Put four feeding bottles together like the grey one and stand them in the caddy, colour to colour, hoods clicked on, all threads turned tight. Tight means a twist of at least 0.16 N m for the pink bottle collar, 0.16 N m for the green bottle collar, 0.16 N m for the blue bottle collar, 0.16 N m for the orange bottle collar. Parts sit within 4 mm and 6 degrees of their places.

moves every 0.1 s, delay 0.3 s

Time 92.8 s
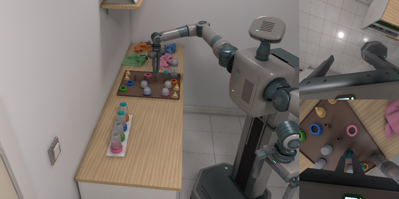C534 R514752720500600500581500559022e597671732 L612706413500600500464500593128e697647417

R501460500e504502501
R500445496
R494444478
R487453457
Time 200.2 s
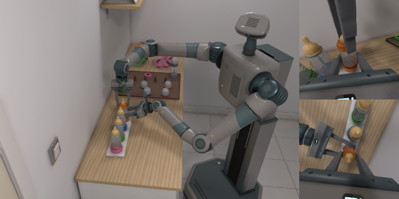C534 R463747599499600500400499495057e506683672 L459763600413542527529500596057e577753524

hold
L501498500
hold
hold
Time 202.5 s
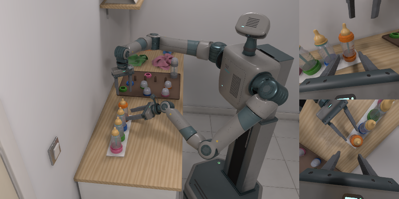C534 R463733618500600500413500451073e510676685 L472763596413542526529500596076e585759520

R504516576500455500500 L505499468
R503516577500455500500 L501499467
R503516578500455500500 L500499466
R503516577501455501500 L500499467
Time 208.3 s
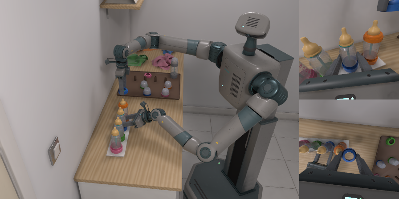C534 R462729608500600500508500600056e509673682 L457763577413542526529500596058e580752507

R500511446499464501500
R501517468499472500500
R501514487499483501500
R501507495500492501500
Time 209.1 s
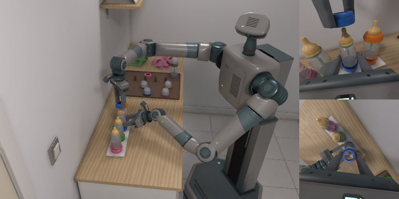C534 R462731576500600500441500581056e501673651 L457763578413542526529500596058e580752507

hold
R502503500500495500500
R501509500500486500500
R501518501500480500500
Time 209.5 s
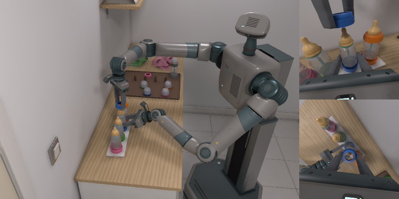C534 R461731576500600500441500580056e501673651 L457763578413542526529500596058e580752507

R500525502500478500500
R500528501500482500500
R501527500
R501522500
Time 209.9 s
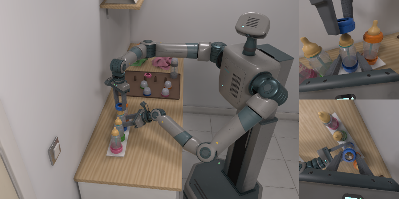C534 R461735576500600500429500570056e501675651 L457763578413542526529500596058e580752507

R502515499
R502509500
hold
hold
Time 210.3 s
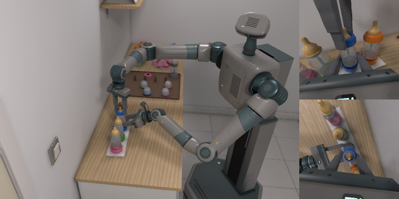C534 R461744577500600500420500560056e501679652 L457763578413542526529500596058e580752507

R501500499500521500500
R501500499500543500500
R501500499500559500500
R501500500500564500500
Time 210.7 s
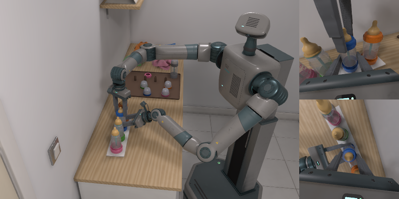C534 R461746577500600500421500561057e501681652 L457763578413542526529500596058e580752507

R501500500500565500500
R501500500500565500500
R502500500500565500500
R502500500500565500500
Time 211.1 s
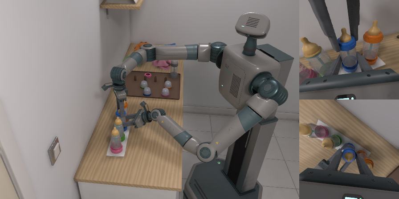C534 R461746577500600500475500597056e501681652 L457763578413542526529500596058e580752507

R502500500500565500500
R502500500500564500500
R502500500501564500500
R502500501501564500500e500501497
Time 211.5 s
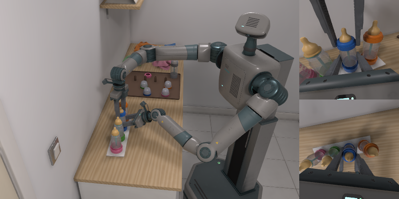C534 R461746576500600499550501587056e501683652 L457763578413542526529500596058e580752507

R502500501500565500500
R502500501500565499500
R502500501500565499500
R502500500500564499500
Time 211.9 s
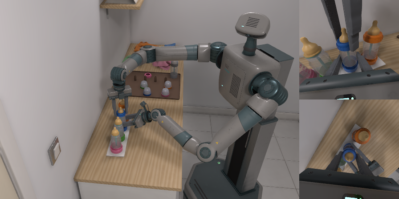C534 R461746576499600500596501528056e502684652 L457763578413542526529500596058e580752507

R502500500501564499500
R502500500500564499500
R502500500500565499500
R503500500500565499500
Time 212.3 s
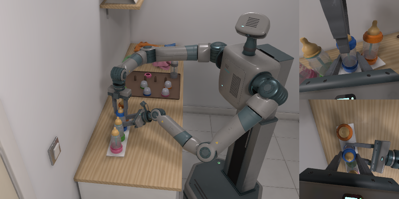C534 R461746577499600499588500453056e502684652 L457763578413542526529501596058e580752507

R503500500500565499500
R503500500500564499500
R502500500500564499500
R502500499500564500500
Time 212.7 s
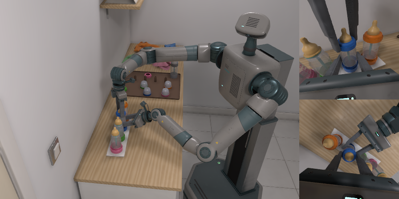C534 R461746577500600500531500405056e502686652 L457763578413542526529501596058e580752507

R502500499500565500500
R502500499500565500500
R502500499500565500500
R502500499500564500500
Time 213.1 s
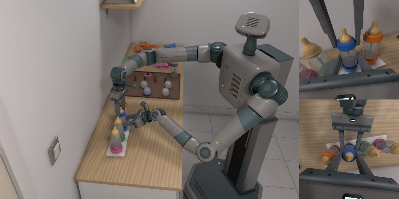C534 R461746577500600500456500410056e502687651 L457763578413542526529500596058e580752507

R502500499500564500500
R502500500500561500500
R502500500499543500500
R502500500500523500500
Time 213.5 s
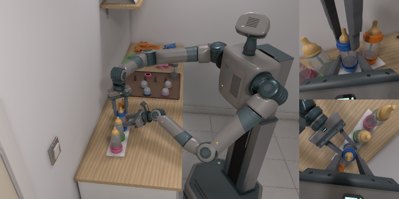C534 R461746577500600500406500466056e502689651 L457763578413542526529500596058e580752507

hold
hold
hold
hold
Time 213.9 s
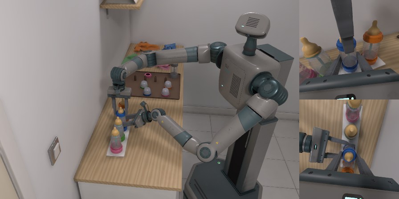C534 R461746577500600500401500513056e502691651 L457763578413542526529500596058e580752507

R501499500500500500500
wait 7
R502499499500478500512
R502500499500457500500
R502500499500442500500
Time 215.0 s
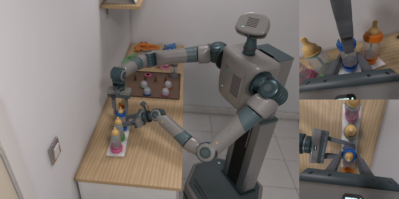C534 R461747577500600500401500514056e502691650 L457763578413543526529500596058e580752507

R501499499500438501500
R501498499500437501500
R502498500500437501500
R502499500500437500500
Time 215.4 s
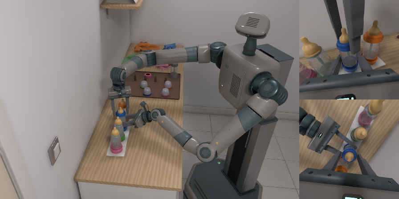C534 R461747577500600500406500467068e502690651 L457763577413542526529500596058e580752507

R502499499500437500500
R501498499500437500500
R501498499500436501500
R501499500500436501500
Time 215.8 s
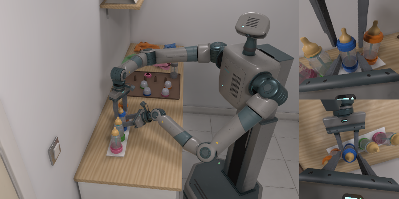C534 R461747577500600500454500411068e502688651 L457763577413542526529500596058e580752507

R502499500500437500500
R502499500500437500500
R501498499500437500500
R501498499500437500500
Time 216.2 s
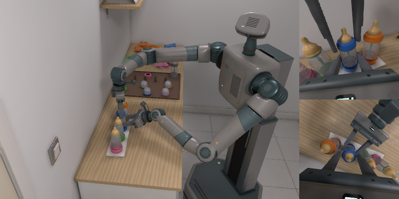C534 R461747577500600500528500404068e502687651 L457763577413542526529500596058e580752507

R501498499500437500500
R502499500500437500500
R502499500500437501500
R502499500500437501500
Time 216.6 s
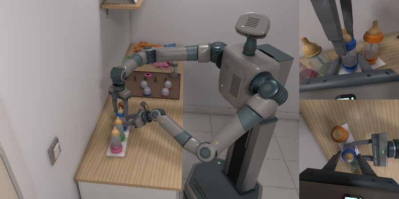C534 R461746577500600500586500449068e502685651 L457763578413542526529500596058e580752507

R501498500500440500500
R501498499500457500500
hold
hold
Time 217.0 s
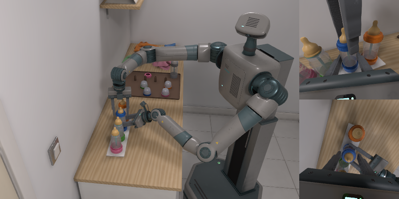C534 R461747577500600500598500521068e502684652 L457763578413542526529500596058e580752507

R502499500500499500485
hold
hold
hold
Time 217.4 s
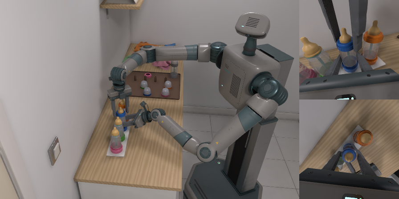C534 R461746577500600500588500548068e502684652 L457763578413542526529500596058e580752507

R502499500501503500500
R501499500501521500496
R501499500500541500500
R501500500500555500500
R502500500500561500500
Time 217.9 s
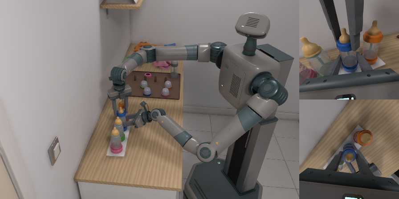C534 R461746577500600499588501547057e502684652 L457763578413542526529500596058e580752507

R502499500500562500500
R502500500500563500500
R502500500500563499500
R502500500500563499500
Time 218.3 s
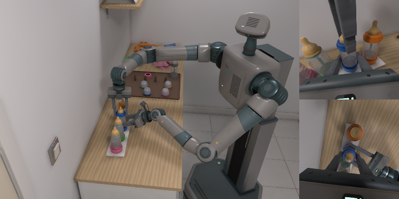C534 R461746577500600500600500493057e502685652 L457763578413543526529500596058e580752507

R502500500500563499500
R502500500500563500500
R502500500500563500500
R502499500500563500500
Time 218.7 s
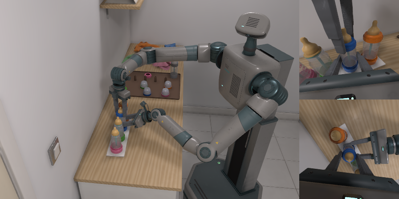C534 R461747577500600499569500427057e502686652 L457763578413543526529500596058e580752507

R502500500500563499500
R502500500500563499500
R502500500500563499500
R502500500500563499500
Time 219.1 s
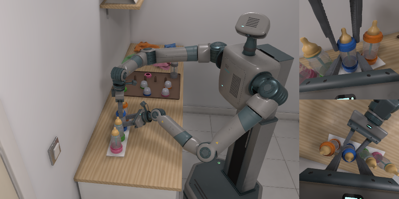C534 R461747577499600499500499400057e502688652 L457763578413542526529500596058e580752507

R502500500501562499500
R502500500501561499500e500502495
R502500500501554500500
R502499500501543500500
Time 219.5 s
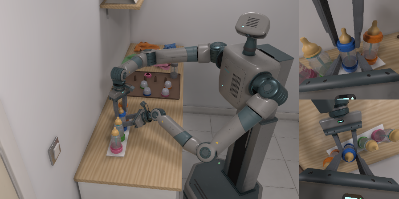C534 R461747577500600499432499427057e502690651 L457763578413542526529500596058e580752507

R502499500500527500500
hold
R502499500500505499500
hold
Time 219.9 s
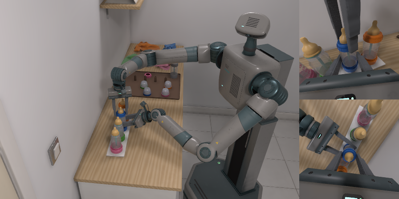C534 R461747577499600500402499483057e502690651 L457763578413542526529500596058e580752507

hold
hold
R502499500501500500515 L501499499501499500518
hold
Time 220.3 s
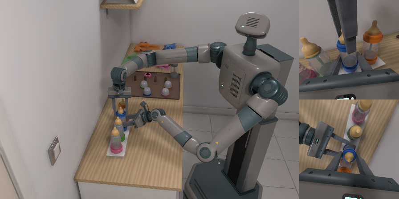C534 R461747577499600499400499494057e502691651 L457763578414543527530500596058e580752507

L501499499
hold
hold
hold
R501492499 L504498499
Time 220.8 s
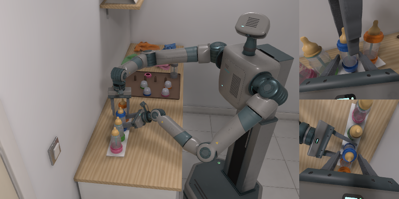C534 R461747577499600500400499494072e502691651 L457763577413543526529500596076e580752507

R501483499500498500500 L506498498
R501467501500489500500 L511499496
R502455507500477500500 L516499495
R500453524500460500500e499463519 L521498494
R499461542500447500500e503459537 L525498493
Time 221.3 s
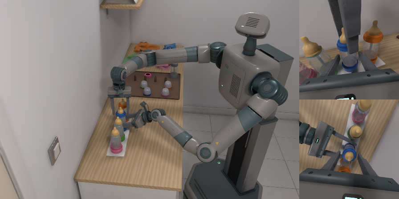C534 R461745577500600500400500494072e502690650 L458763577413543526529500596076e580752506

R498476557500439500500e507468549 L526499492
R498489563500437499500e511484552 L526499493
R498499564500438499500 L525499492
R497504563500439500500 L524500490
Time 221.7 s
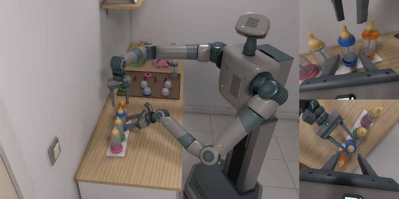C534 R461731583499600500411500455072e502679657 L464763575413542526529500596076e584755503

R497507562500439500500 L520499487
R498508562501439500500 L515499482
R498508561501440500500 L510499479
R497508560501441500500 L505499476
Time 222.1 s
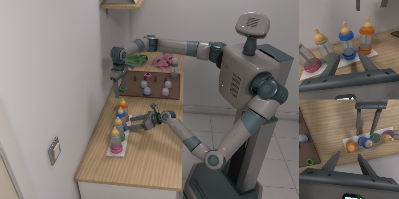C534 R459729605500600499464500407072e506675675 L472763573413542526529500596076e590758499

R497508559500442500500 L502499476
R497508559500442500500 L501498475
R498508559500442500500 L501498476
R498509559500442501500 L501499476e504492479
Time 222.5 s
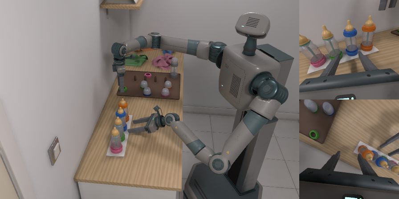C534 R458732627500600500534500406072e513676690 L476763566413542526529499596076e595759493

R498510559500442501500 L501499476
R498512558501443500500 L501499477
R498514556501444500500e516501520 L501499480
R497517554501444500500e517500519 L501499483
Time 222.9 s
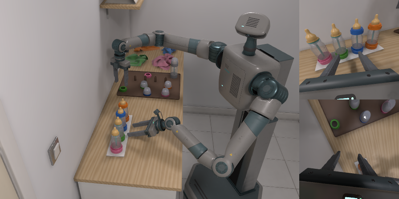C534 R456735647500600499586500449072e520678703 L476763558413542526529500596076e597757487

R497520552500444500500e515504516 L501499487
R498524551500445501500e513510514 L501499490
R499530545500444501500e511513511
R499536538501442501500e509511508
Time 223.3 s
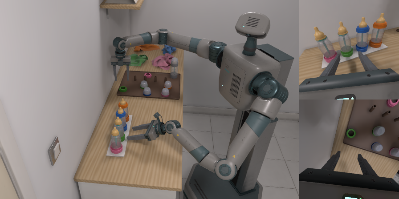C534 R455741667500600500599500514072e527678711 L476763551413542526529499596076e598755481

R500535527501446500500
R500529516501454500500
R501518506500468500500
hold
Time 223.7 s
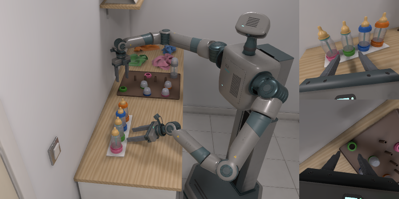C534 R453751683500600499569501573072e532681716 L476763549413542526529500596076e599754479

R502502500500493501500
hold
hold
hold
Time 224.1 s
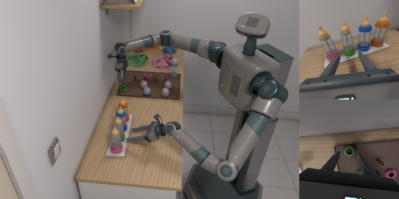C534 R453759687501600500532500595072e533683717 L476763549413542526529500596076e599754479

R501506499 L491499503
R501515499 L480499506
R502528499 L464499511
R502536500 L455499514
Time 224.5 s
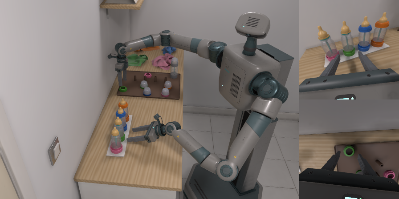C534 R453759687500600500530500595072e533683717 L476763549413542526529500596076e599754479

R501533500 L455498514
R501525500 L465499511
R502513499 L479498506
L492498502499500501500
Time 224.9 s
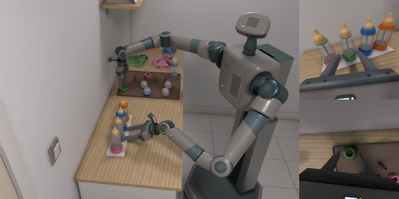C534 R453768687500600500530500595072e533686716 L466763552413542526529500596076e591752484

R502499499
R501498500500500500481
L501499499
hold
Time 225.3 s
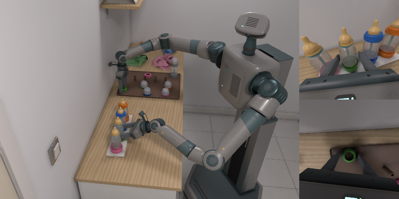C534 R453775687500600500530500595072e532688716 L456763555413542526529500596076e584748490

hold
hold
hold
R502489499501498500500 L501499499500500500492
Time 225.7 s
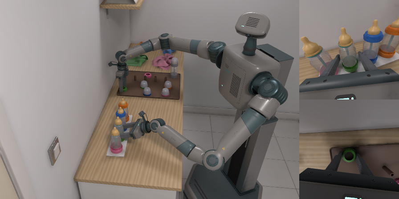C534 R453774687500600500530500595056e532689715 L456763555413542526529501596076e584749490

R502478498501496500500 L501499499500500500489
R501458492500493500500
R502442484500490500500 L502498500500500500497
R503435471500488500500
R503436457500487500500 L502498500501500500497
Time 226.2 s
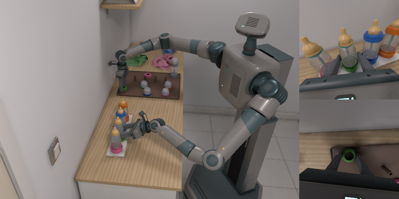C534 R453772687500600500528500596056e532688716 L456763555413542526529501596065e584748490

R504445444500487499500 L501499499
R504453435500487499500e475486474 L501500499500500500494
R504462429500488499500
R504469426500488500500
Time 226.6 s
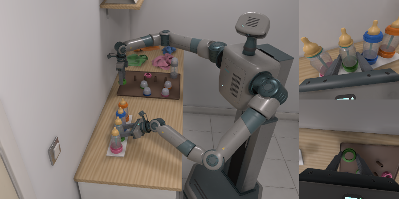C534 R454752679499600500516500599056e531682715 L456763555413542526529500596059e584748490

R505475423500487500500
R505480421500487500500
R505482420500487500500
R504483420499488500500
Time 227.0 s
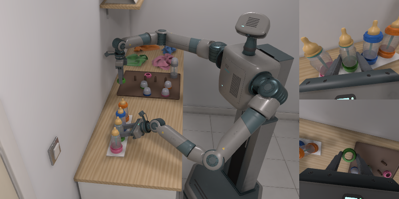C534 R455738656500600500501500600056e523678706 L456763555413542526529500596057e584749490

R505484420499488500500
R505484420500488500500
R505484420500487500500
R505484420500487500500
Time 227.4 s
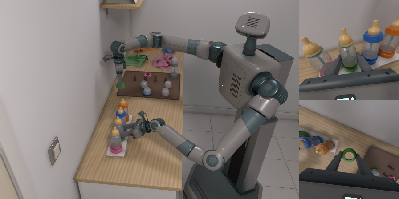C534 R456732629500600501485500599056e513676691 L456763555413542526529500596057e584749490

R505486420500487500500
R504487420499488501500e486489432
R505490420499488501500
R505494420499488501500
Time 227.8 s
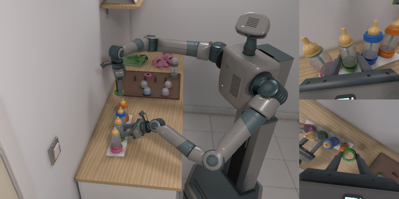C534 R457727601501600501471500596056e505674670 L456763555413542526529500596057e584749490

R505504423500487501500
R504513429500487501500
R503520449500489501500
R503521470499492501500
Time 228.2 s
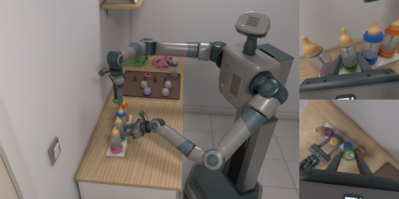C534 R459723574501600500457500590056e501670646 L456763555413542526529500596057e584748490

R502515488
hold
hold
hold
